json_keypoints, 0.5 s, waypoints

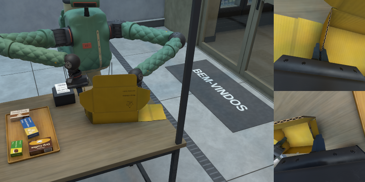R 803 -284 140, 21 11 -97, -32 -93 -17, 0. L 889 8 18, 36 -13 -92, -33 -94 0, 3. Base. Camera 2113 -611 1036, -75 38 -54, 44 90 2
{"right": {"points": [777.1, -296.7, 256.5, 805.9, -274.3, 141.7, 799.6, -293.0, 138.2]}, "left": {"points": [846.0, 23.5, 128.6, 885.4, -2.5, 17.7, 893.0, 18.9, 17.7]}, "base": [0.0, 0.0, 0.000]}

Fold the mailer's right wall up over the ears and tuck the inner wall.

{"right": {"points": [788.6, -270.5, 256.9, 825.2, -225.3, 146.4, 803.3, -289.5, 134.4]}, "left": {"points": [846.1, 23.1, 118.8, 885.2, -1.9, 7.7, 892.0, 17.0, 7.6]}, "base": [0.1, 0.1, 0.002]}
